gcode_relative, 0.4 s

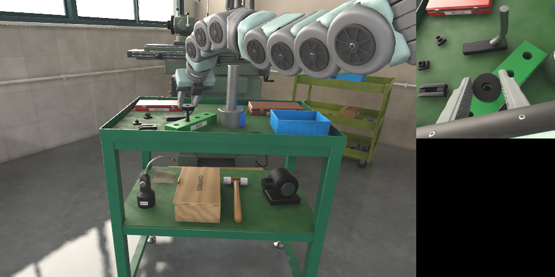R 719 519 96, 60 28 -75, 43 -90 0, 42. Base. Camera -176 358 316, 93 9 -35, 11 -99 2

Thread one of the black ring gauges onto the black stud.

G91 G1 X-0.3 Y-0.7 Z-13.4 A0.0 B0.0 C0.0 S32.2
